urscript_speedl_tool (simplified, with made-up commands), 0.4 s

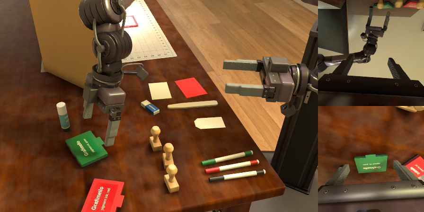R -146 520 604, -23 96 -15, 56 0 -83, 110. L 154 375 604, -99 0 11, -11 0 -99, 86. Camera 583, 0 60 80, 100 0 0

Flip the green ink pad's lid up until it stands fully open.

right: speedl(in_tool([0.018, -0.001, 0.086, 0.00, 0.00, 0.00]), a=5)
right: rq_move(0)
left: speedl(in_tool([0.000, 0.000, 0.000, 0.00, 0.00, 0.00]), a=5)
left: rq_move(56)
